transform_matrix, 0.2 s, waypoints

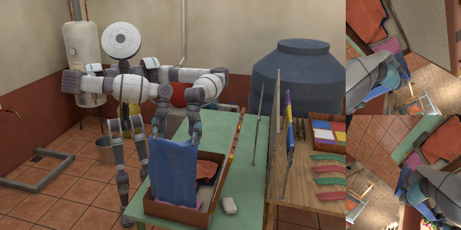R 783 0 421, 86 -44 -25, -22 11 -97, 0, tips 21 46 154, 30 62 155, 5 59 154. L 892 150 422, 83 -51 -24, 20 -13 97, 0, tips 22 -48 154, 30 -65 156, 6 -63 154. Base. Camera 1904 -293 1114, -85 29 -44, 34 94 -2
right matrix: -0.457 -0.221 0.862 0.783 -0.890 0.112 -0.443 0.000 0.001 -0.969 -0.248 0.421; gripper: 0.000; thumb: 0.021 0.046 0.154; index: 0.030 0.062 0.155; middle: 0.005 0.059 0.154
left matrix: 0.528 0.199 0.826 0.892 0.849 -0.128 -0.512 0.150 0.004 0.972 -0.236 0.422; gripper: 0.000; thumb: 0.022 -0.048 0.154; index: 0.030 -0.065 0.156; middle: 0.006 -0.063 0.154
base: 0.000 0.000 0.000

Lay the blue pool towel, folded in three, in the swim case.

right matrix: -0.457 -0.222 0.862 0.783 -0.890 0.112 -0.443 0.000 0.001 -0.969 -0.248 0.420; thumb: 0.026 0.079 0.140; index: 0.028 0.040 0.144; middle: 0.007 0.050 0.149
left thumb: 0.025 -0.080 0.140; index: 0.028 -0.042 0.145; middle: 0.007 -0.055 0.150
